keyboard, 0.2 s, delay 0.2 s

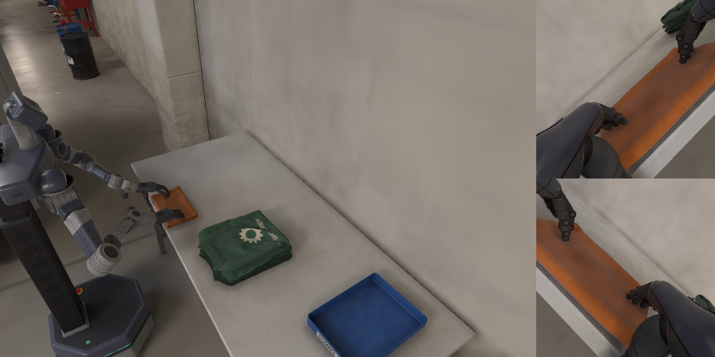R -486 1229 1317, 25 94 25, 65 -35 67, 96, tips 15 -11 123, 21 105 124, 4 105 125, -13 106 121, -28 103 103. L -595 1227 1497, 34 93 10, -90 36 -26, 96, tips 15 12 123, 21 -98 126, 3 -105 125, -13 -105 122, -27 -100 104. Base. Camera 1231, 0 59 81, 100 1 0

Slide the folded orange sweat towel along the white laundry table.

R> a3 s1 i1 l1 x9 thumb 0 -3 -2 index 0 -2 0 middle 0 -4 0 ring 0 -1 0 little -1 1 -1 L> a1 s2 i1 l2 x7 thumb 0 -5 2 index 0 -5 -1 ring 0 7 0 little 0 4 2
